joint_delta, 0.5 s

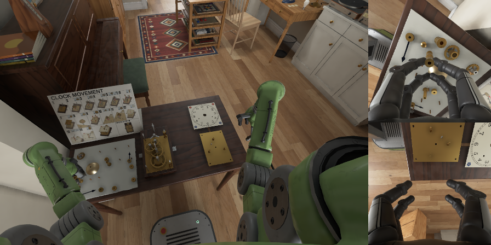R joints 30 -15 65 63 63 -152 33, 432 -398 208, 0 0 -100, 100 0 0, 69, tips 18 -43 147, 18 42 147, -18 42 147, -18 -42 146. L joints 34 -7 48 53 38 -116 -145, 435 432 74, 0 0 -100, 86 51 0, 8, tips 19 12 146, 18 -13 146, -18 -4 146, -18 7 146. Torso joints 803. Base. Camera 103 -15 858, 55 -12 -82, -21 -98 0

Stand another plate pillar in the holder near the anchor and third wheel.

R500501499499500501500501t500500500i500500500m500500500r500500500 L443462589498546424672492t500488494i500519491m500518490r500483491 B500500500
